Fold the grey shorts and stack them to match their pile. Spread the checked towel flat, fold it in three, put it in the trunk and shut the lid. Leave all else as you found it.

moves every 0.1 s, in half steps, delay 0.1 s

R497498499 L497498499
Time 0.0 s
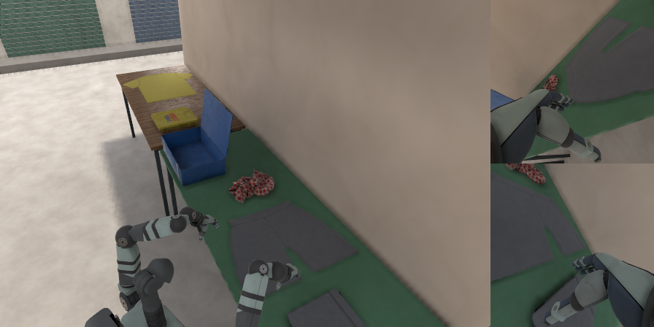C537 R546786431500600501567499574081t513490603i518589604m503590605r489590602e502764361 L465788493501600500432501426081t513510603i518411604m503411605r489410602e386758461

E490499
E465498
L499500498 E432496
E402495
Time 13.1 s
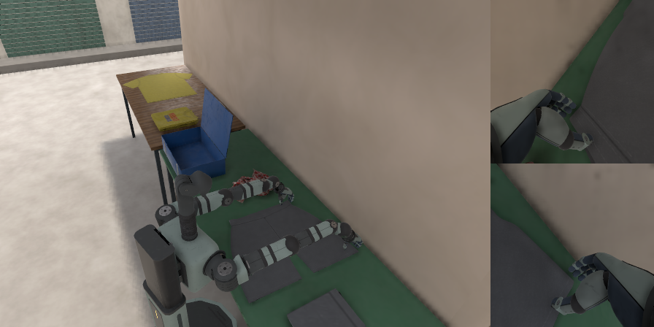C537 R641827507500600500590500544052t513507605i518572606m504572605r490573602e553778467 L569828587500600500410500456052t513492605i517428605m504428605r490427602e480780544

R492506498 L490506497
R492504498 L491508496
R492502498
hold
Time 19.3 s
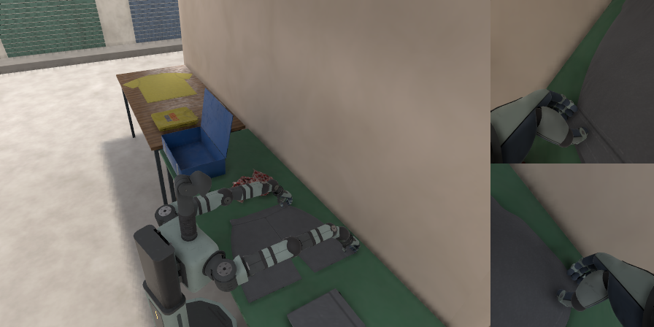C537 R639834507500600500590500544035t513517604i517564605m504564605r490565602e554777464 L568833587500600500410500456036t513484605i518436605m503435605r490435602e480780545

Rt499492501 Li500497500
Lt500505500
Rt500500501i500499500m500500501r500498500 Lt500499500i500501500m500501500r500502500
Rt500506499i500497499m500499500r500496500 Lt500495500i500502500r500504500
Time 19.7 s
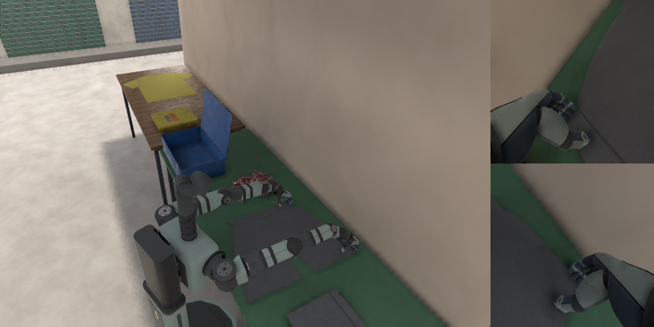C537 R639833507500600500590500544043t512511605i517567606m504566605r490566602e554777464 L568833587500600500410500456042t513489604i518434605m503435605r490435602e480780545

Rt501516497i500491498m500496499r500495500 Lt501486498i500507499m500503499r500505500
Rt502526494i500486498m500493499 Lt501478496i500512498m500506499
Rt502527492i500485497m500492498r500497500 Lt502475493i500514497m500508498r500504500
Rt502517495m500493499r500495500 Lt502482495i500512498m500507499r500504500
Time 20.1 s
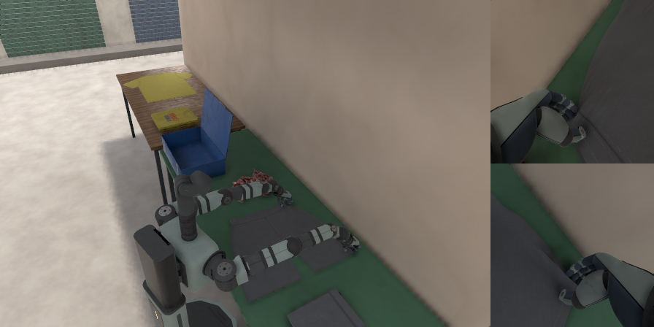C537 R639834507500600500590500544011t514533600i517554604m504559604r490561602e554777464 L568833587500600500410500456015t513470601i518444604m504441604r490440602e480780545

Rt500504500i500495499m500495500r500493500 Lt501493498i500507499m500505500r500506500
Rt499495503i500499501r500494500 Lt499502502i500502500r500506500
Rt499494503r500495500 Lt499505503i500501501m500502501r500505500
Rt499494503i500500501m500500501 Lt499505503i500500501m500501501
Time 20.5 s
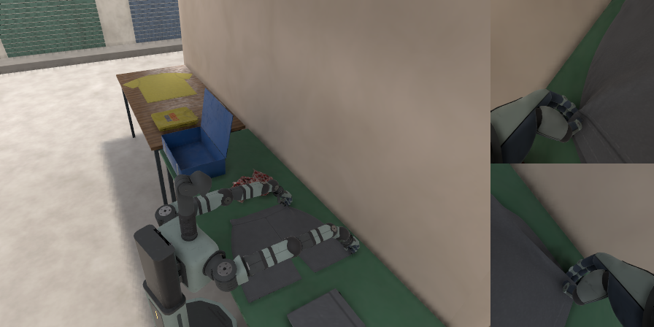C537 R639834507500600500590500544006t514534601i518551604m504555604r490553602e554777464 L568833587500600500410500456007t514466601i518447604m504445604r490446602e480780545

Rt499493502i500503501m500501501r500501500 Lt499507502i500498501m500499501r500499500
Rt499490502i500505501m500503501r500505500 Lt499510502i500496501m500497501r500496500
Rt500490502i500506501r500506500 Lt499510502i500495501r500495500
Rt500491502i500506501m500503501r500504500 Lt499509502m500497501
